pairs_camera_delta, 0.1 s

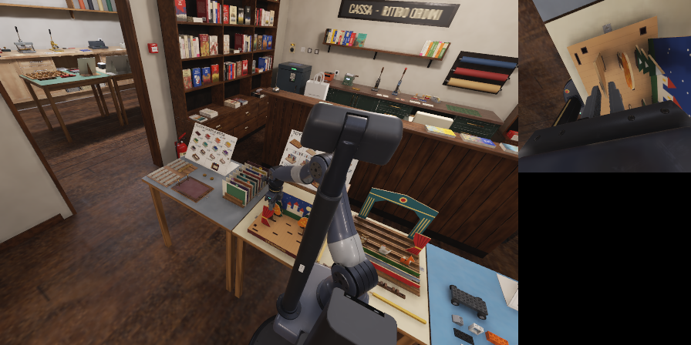R 68 183 1156, -9 81 58, 52 -46 72, 16. Base. Camera 972, 9 -81 -58

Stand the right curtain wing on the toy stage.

position x=+36 y=-8 z=-16 rotation rx=-0.1 ry=+0.1 rz=+0.0 grip=+8 | base forward=+0 left=+0 turn_left=+0.0
